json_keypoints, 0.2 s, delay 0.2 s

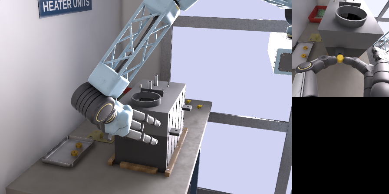R 613 369 196, 0 -79 -62, -100 -2 2, 14, tips 0 -21 158, 30 101 173, 0 16 161, -30 102 173. Base. Camera 276 1221 651, 28 -89 -35, -95 -30 2
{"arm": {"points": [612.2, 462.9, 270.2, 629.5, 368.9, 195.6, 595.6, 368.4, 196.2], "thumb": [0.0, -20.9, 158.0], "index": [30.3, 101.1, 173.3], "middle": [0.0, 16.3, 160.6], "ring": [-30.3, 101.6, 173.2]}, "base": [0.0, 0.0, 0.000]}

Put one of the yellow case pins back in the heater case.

{"arm": {"points": [611.6, 439.3, 245.7, 622.2, 335.2, 186.0, 602.2, 335.0, 186.3], "thumb": [0.0, -17.6, 156.6], "index": [30.3, 101.6, 173.0], "middle": [0.0, 10.3, 157.6], "ring": [-30.3, 101.2, 173.6]}, "base": [0.2, 0.0, 0.000]}
